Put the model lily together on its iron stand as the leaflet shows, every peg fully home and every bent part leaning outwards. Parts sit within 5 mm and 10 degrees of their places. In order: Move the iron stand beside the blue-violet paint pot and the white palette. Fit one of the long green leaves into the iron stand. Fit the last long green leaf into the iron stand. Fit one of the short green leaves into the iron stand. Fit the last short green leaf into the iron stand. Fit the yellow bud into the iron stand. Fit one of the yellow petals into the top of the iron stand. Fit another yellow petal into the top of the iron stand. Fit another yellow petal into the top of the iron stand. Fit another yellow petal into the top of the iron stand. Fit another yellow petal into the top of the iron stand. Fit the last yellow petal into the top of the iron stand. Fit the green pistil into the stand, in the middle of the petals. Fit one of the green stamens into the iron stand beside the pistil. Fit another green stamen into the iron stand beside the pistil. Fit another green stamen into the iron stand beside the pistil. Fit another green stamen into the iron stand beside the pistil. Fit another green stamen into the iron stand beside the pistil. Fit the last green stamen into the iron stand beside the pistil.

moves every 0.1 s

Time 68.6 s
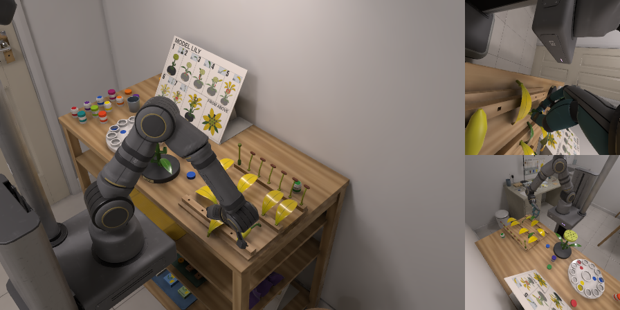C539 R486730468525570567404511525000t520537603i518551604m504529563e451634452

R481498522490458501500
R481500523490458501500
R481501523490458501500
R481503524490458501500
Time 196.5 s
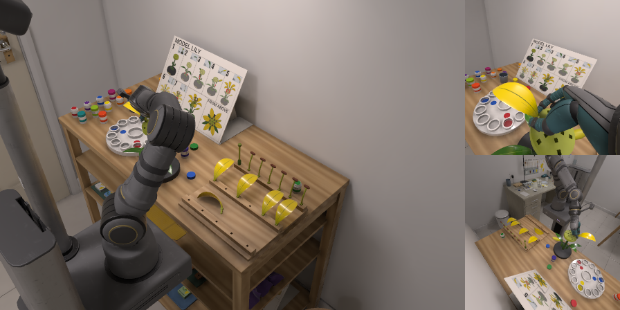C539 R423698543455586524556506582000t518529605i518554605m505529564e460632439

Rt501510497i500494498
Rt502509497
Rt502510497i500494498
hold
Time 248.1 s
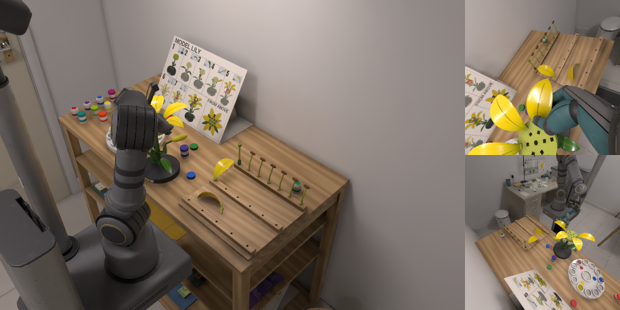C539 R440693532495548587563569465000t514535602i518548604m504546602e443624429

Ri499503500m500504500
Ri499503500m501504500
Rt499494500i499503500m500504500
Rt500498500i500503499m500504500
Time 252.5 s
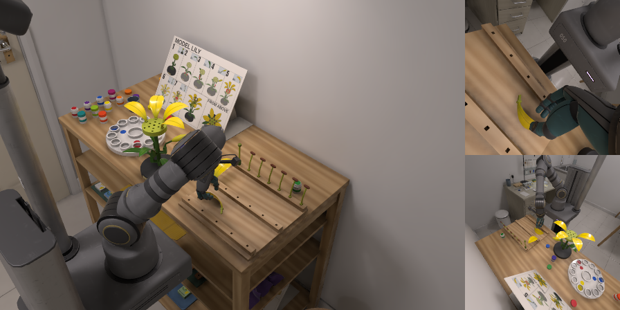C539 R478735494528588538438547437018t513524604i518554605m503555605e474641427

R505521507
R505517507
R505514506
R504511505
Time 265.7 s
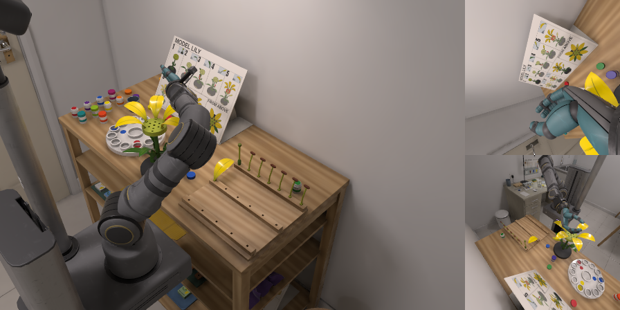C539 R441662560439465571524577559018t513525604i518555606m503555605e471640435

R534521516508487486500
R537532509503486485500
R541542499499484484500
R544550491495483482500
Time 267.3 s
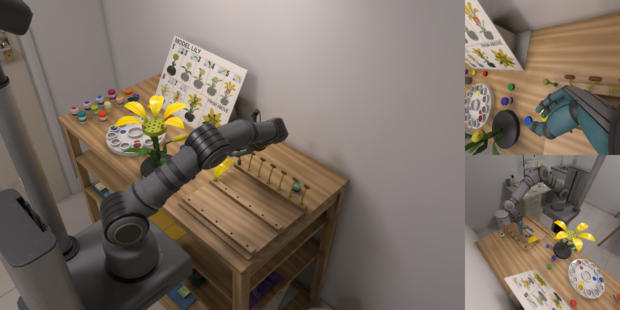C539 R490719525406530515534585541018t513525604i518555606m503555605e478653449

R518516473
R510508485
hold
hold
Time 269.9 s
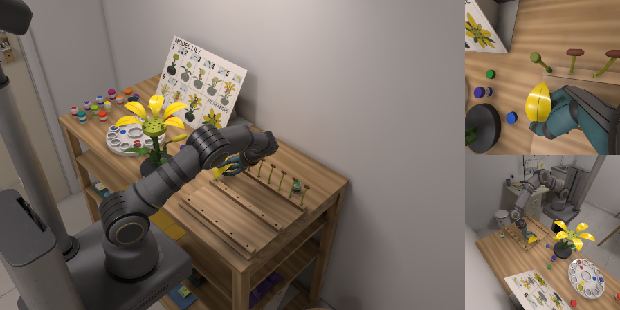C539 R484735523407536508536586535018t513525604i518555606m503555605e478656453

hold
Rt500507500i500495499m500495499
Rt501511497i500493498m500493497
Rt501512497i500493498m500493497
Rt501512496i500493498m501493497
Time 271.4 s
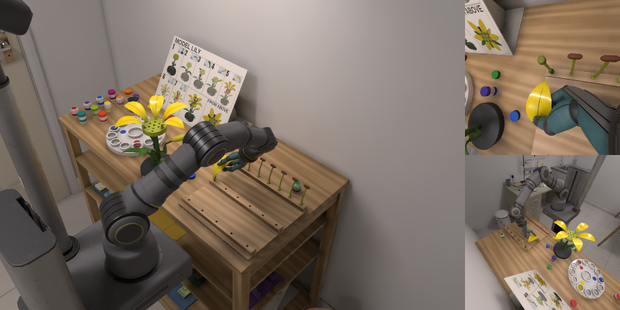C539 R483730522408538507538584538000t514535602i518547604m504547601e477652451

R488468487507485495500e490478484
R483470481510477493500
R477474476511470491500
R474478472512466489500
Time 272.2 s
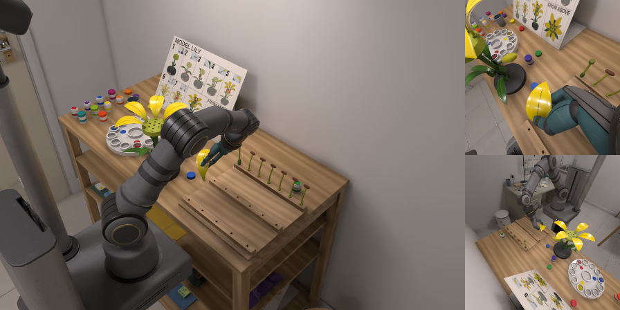C539 R470716506429560463517566573000t514535602i518547604m504547601e467638442

R476484474505460488500
R477485475504459488500
R478485477502459489500
R479486479501459490500
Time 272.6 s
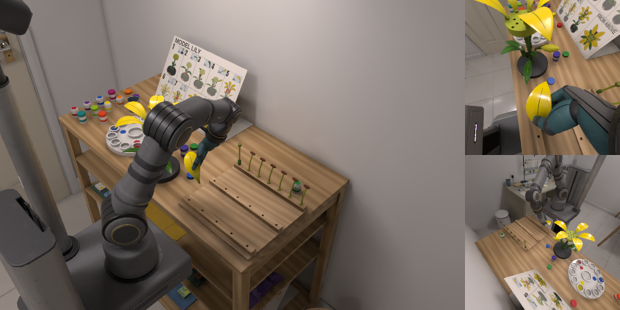C539 R463712497459569441492562578000t514535602i518547604m504547601e458632440

R481486482500459491500
R481486484500459491500
R482485487499459491500
R483485489499459492500
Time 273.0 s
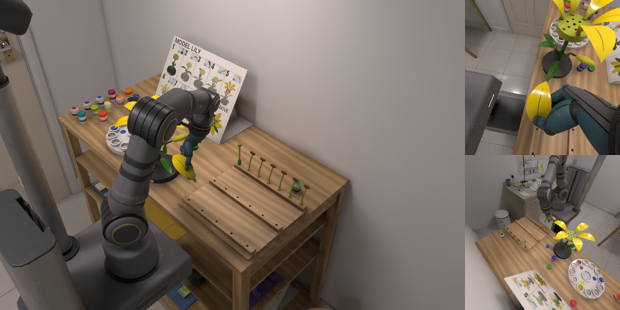C539 R459707492496572430465564568000t514535602i518547604m504547601e450628439

R484485492498459492500
R484486495498459493500
R484486498498458493500
R484485501498458493500
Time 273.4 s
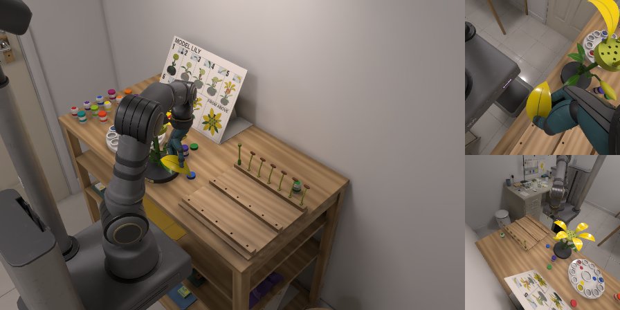C539 R455703491532569435444569546000t514535602i518547604m504547601e444626439

R484485503498459493500
R484485506498459493500
R484485509498459492500
R484484512498459492500e489498498
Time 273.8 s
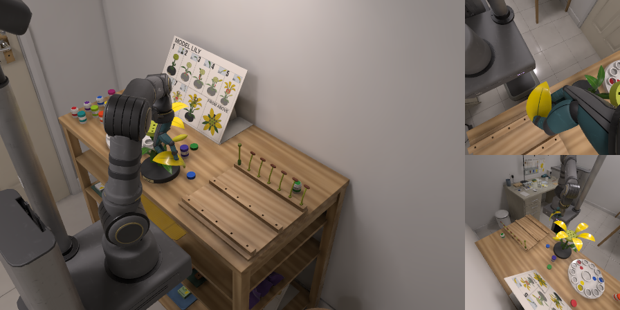C539 R450698494563564456436575517000t514535602i518547604m504547601e438624439

R483484515498459492500
R482483518498459492500
R481483521497459491500
R480482524497459490500
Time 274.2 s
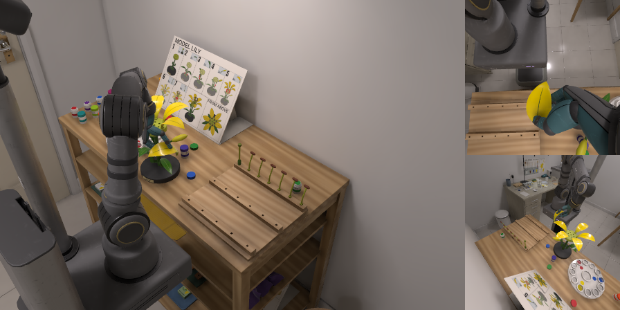C539 R445693501581557487442580487000t514535602i518547604m504547601e435624439

R478481527497459490500
R477481529496460489500
R476480531495460489500
R475480533495461488500
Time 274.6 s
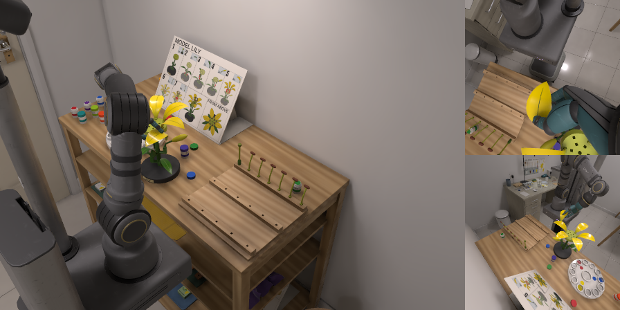C539 R438686511586547521463585462000t514535602i518547604m504547601e437625443

R475481533494462489500
R475484532494464489500
R478490527494470491500
R483497521495476493500
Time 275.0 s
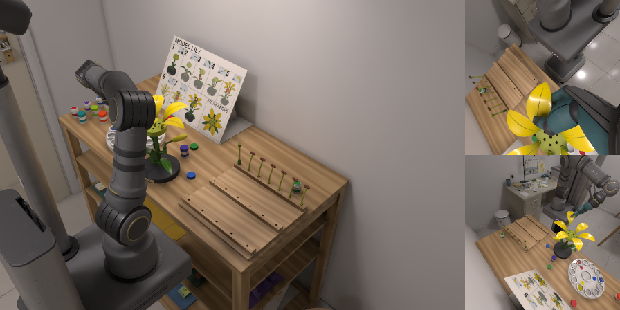C539 R430682522577541549489584447000t514535602i518547604m504546601e438628450

R489505514497485496500
R495512508498491498500
R498511503
hold
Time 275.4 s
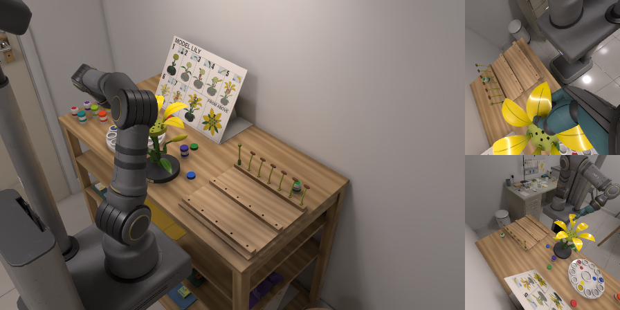C539 R428685525573540556498583444000t514535602i518547604m504546601e438630454

hold
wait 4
R502500500
R503500500
hold
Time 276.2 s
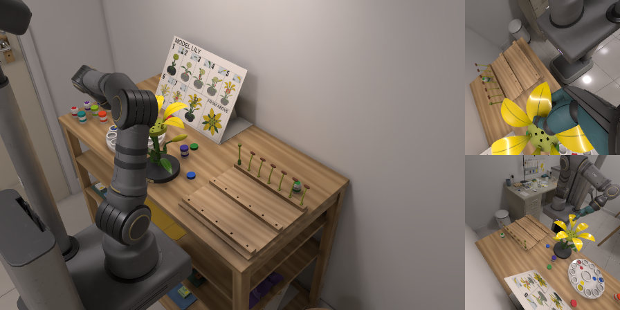C539 R428685525573540556498583444000t514535602i518547604m504546601e438630454

hold
hold
R501500499498499499500
R501501499495498498500
R500502499493498497500
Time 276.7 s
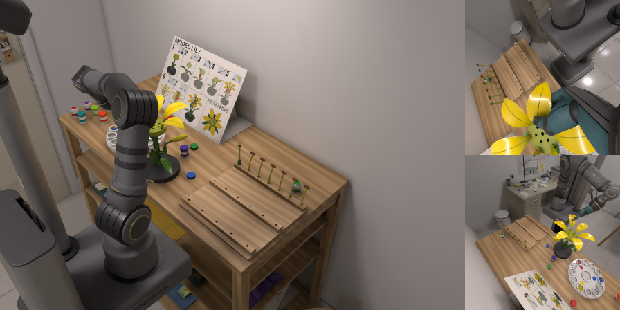C539 R428685525572541556499581442000t514535602i518547604m504546601e438630454

R500503500493498497500
R500503500495498497500
R501504500
R501504499
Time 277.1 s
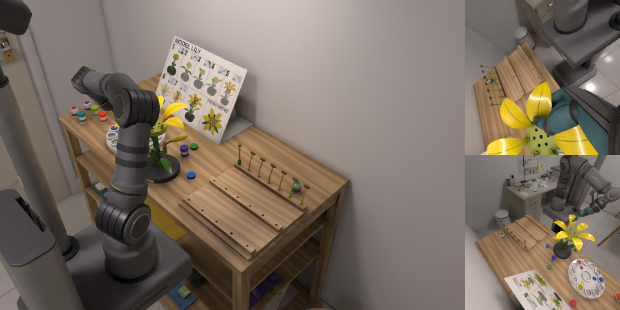C539 R428687525573541555503578437000t514535602i518547604m504546601e438631457

R502505499
R501505499
R501505500
R501503500
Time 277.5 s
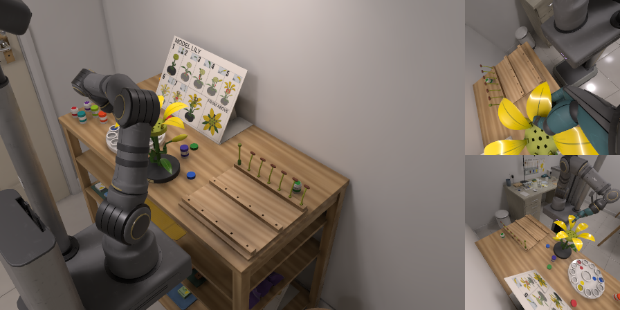C539 R428688525573541555503578437000t514535602i518547604m504546601e439632458

hold
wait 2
R501502499
R501504499
R501506499
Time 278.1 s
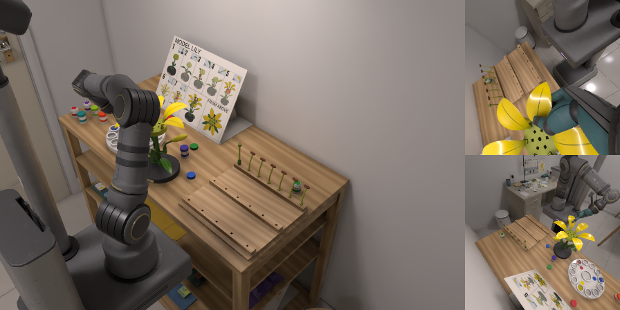C539 R428689525573541555503578437000t514535602i518547604m504546601e439632458

R501506500
R502507500
R502506500
R502505499e504503503
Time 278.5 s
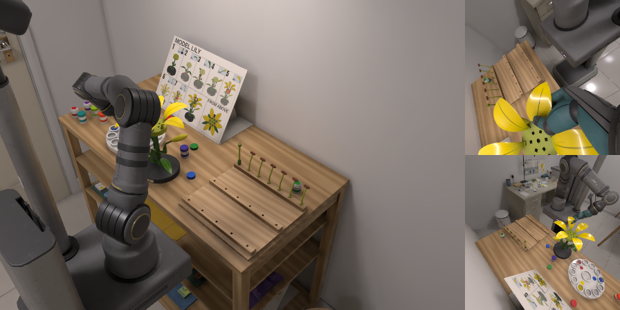C539 R428691525573541555503578437000t514535602i518547604m504546601e439632459

hold
hold
R501500500
hold
hold
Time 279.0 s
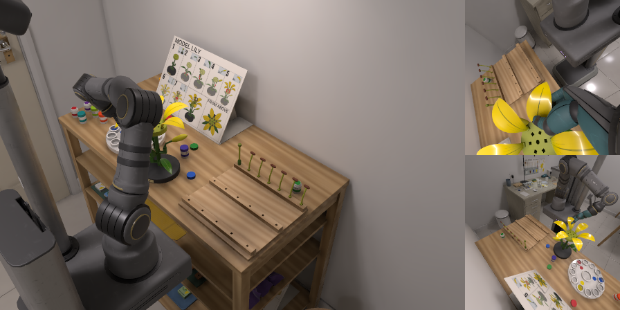C539 R428692525573541555503578437000t514535602i518547604m504546601e440633459

Rt500496500i500503500m500504501
Rt500495500i499503500m500504500
Ri499503500m501504500
Rt499494500i499503500m501504500
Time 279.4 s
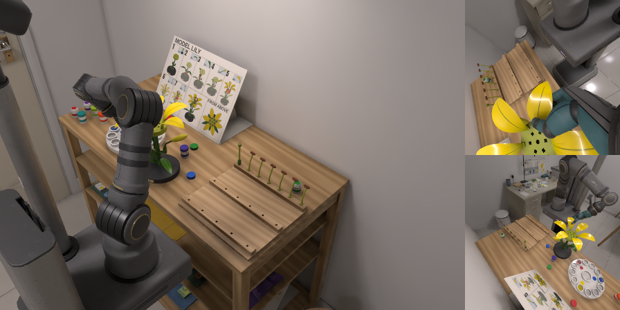C539 R428692525573541555503578437008t514530602i517551604m505550601e440633459

Rt499497501i500503500m500505501
Rt499497501i501504500m499505502
Rt499498501i501503501m499501501
Rt500498501i500500501m499499501
Rt500498501m500499501
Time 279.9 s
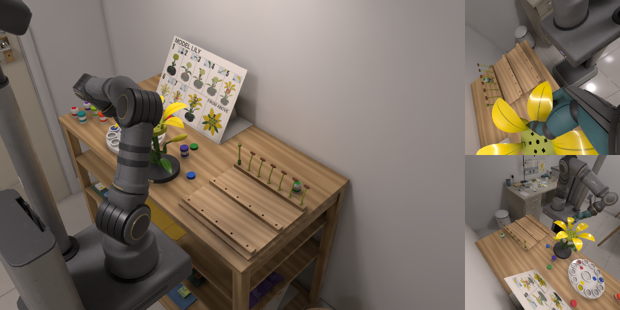C539 R428692525573541555503578437016t513525604i518554605m504554603e440633459

Ri500499501
Ri500501501m500500502
Rm500501501
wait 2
R492497496t500496500i500504500m500504500
R483494493
R475487491
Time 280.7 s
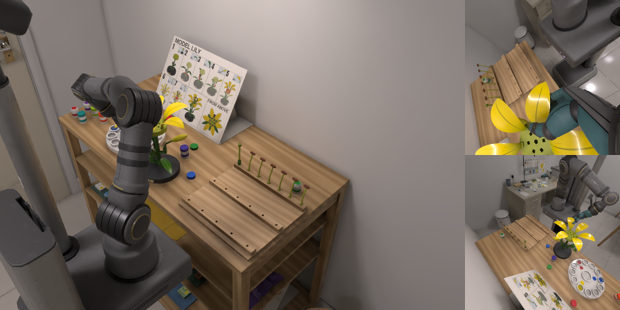C539 R426691524573541555503578437023t513522604i518557605m504557605e439633459

R474480491501501501500t500498500
R483469494502504503500
R496462497504508505500
R513460502508516509500
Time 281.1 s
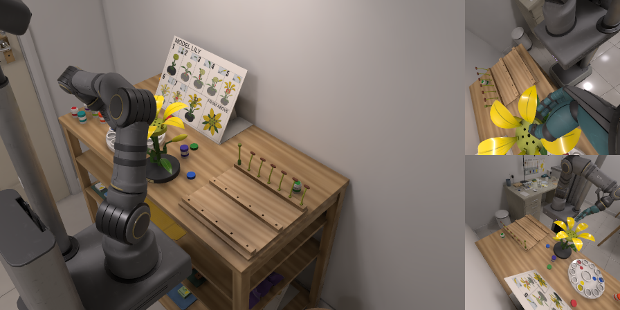C539 R419684522573542553499579439026t513520604i518559605m504558605e436632458

R528463506512522513500
R539472510516528517500
R545481511518531519500
R548489512519533519500
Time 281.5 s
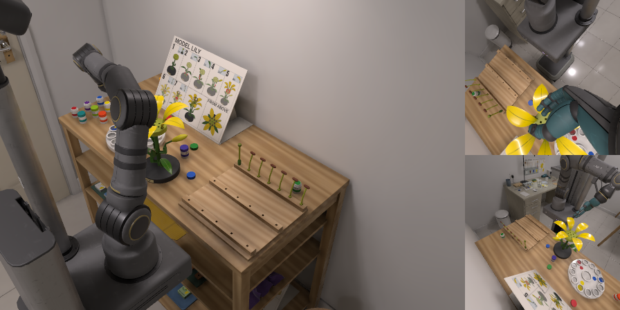C539 R429674524579547539472585455026t513520604i518559605m504558605e438629453

R550493512519534519500
R550496512519534520500e516498487
R550497512519534520500
R551501512519533520500
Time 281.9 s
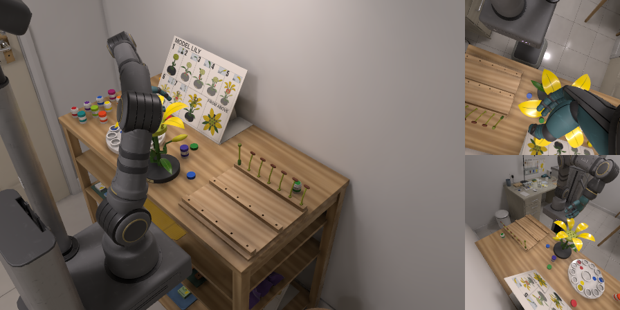C539 R444673527579558521443581488026t513520604i518559605m504558605e443628448

R551504512519533520500
R551511512519533520500
R551518512519534520500
R552526511519534520500
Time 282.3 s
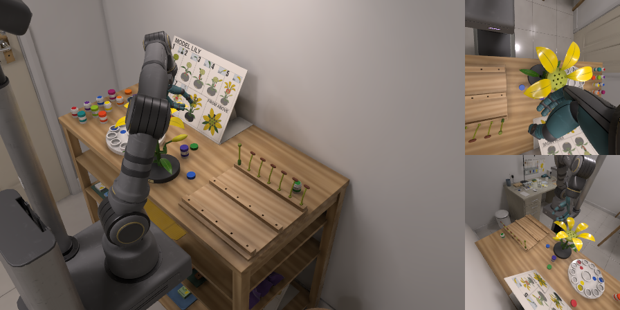C539 R459676530570571507430566527026t513520604i518559605m504558605e448629445

R552533511519534520500
R552538510519533520500
R551541510519533520500
R552543510519533520500
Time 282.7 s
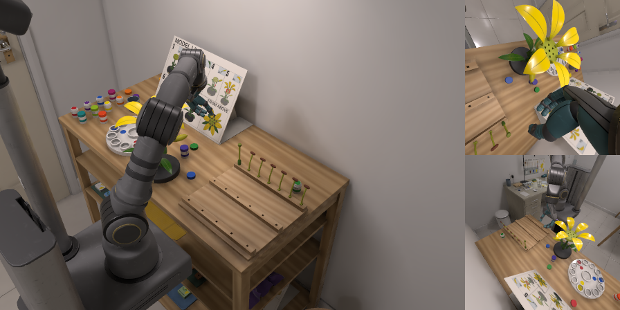C539 R475688533554584500435542564026t513520604i518559605m504558605e455630442

R551544510519533519500
R550543509519532519500
R547540508518531518500
R541536507516527516500
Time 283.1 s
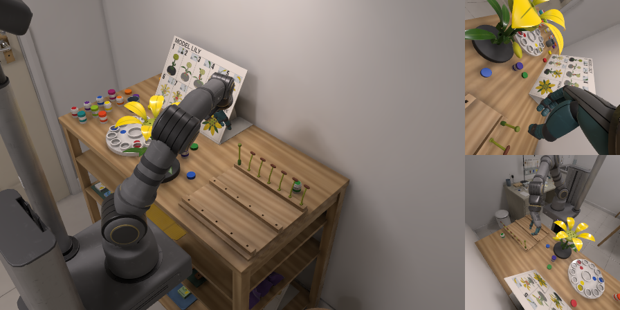C539 R490701536536593502457515589026t513520604i518559605m504558605e463635441

R535530506513523513500
R523521504509515508500
hold
R505505500502503502500
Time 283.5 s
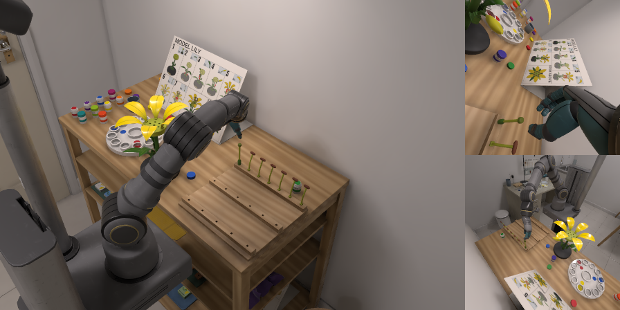C539 R498709538526596506475500597026t513520604i518559605m504558605e468639441

hold
hold
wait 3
R499499500
hold
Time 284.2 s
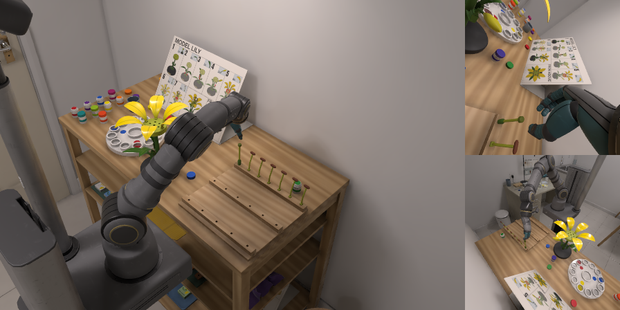C539 R498709538525597507476500597026t513520604i518559605m504558605e469639440

hold
R500500500
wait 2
Rt505502501m499496501
Rm500493498
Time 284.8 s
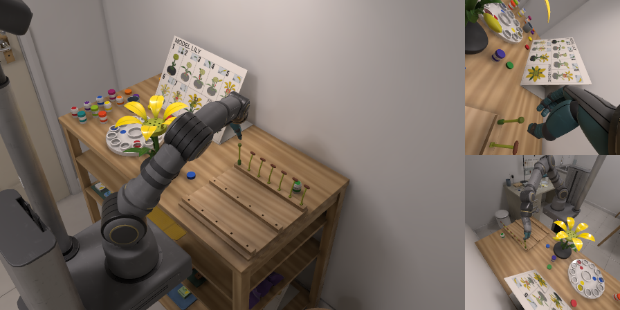C539 R498709538525597507476500597024t515521605i518559605m503556605e469639441

Rt504502500m500493497
Rm500493497
Rm500493497
Rm500494497
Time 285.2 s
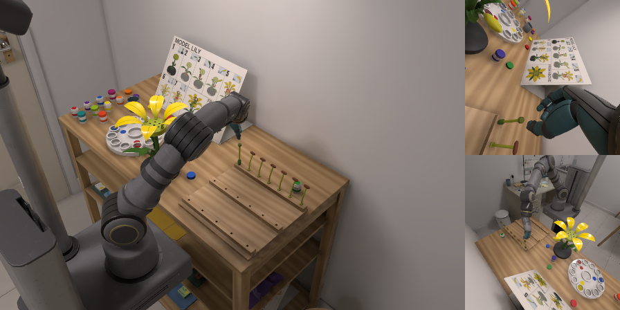C539 R498709538525597507476500597018t518522605i518559605m503547601e469639441

Rm501494497
Rm501494496
Rm500494496
Rm500494496
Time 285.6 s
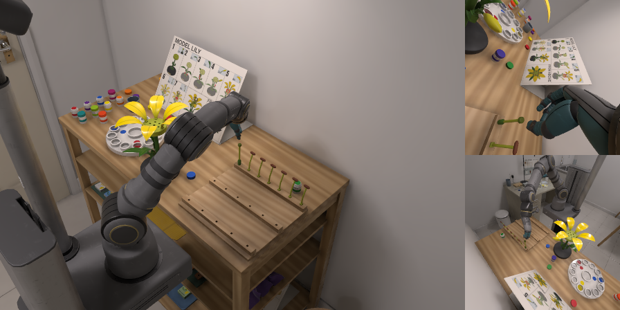C539 R498709538525597507476500597014t518522605i518559605m504540596e469639441

Rm500494496
Rm500495496
Rm500495495
Rm500495495
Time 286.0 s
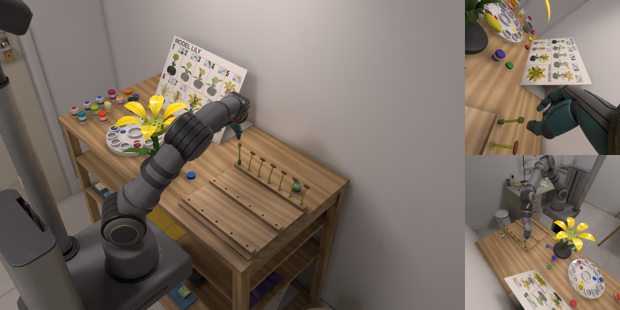C539 R498709538525597507476500597011t518522605i518559605m504533591e469639441

Rm500496496
Rm500496495
Rm500496495
Rm500496495
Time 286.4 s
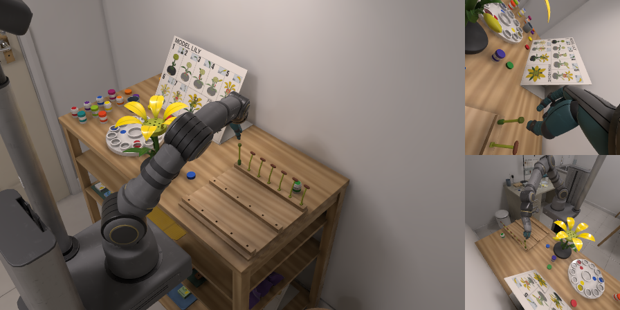C539 R498709538525597507476500597008t518522605i518559605m504528585e469639441

Rm500496495
Rm500498496
Rm500499497
Rm500500497
hold
Rm501500498
Rm501500498
Rm500500498
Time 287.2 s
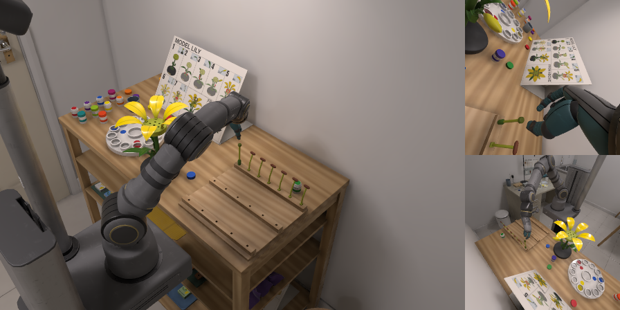C539 R498709538525597507476500597007t518522605i518559605m505525576e469639441

Rm500500498
Rm500500498
Rm500500498
R500501500m500500498
R502509500
R503518501m500500498
R504523501
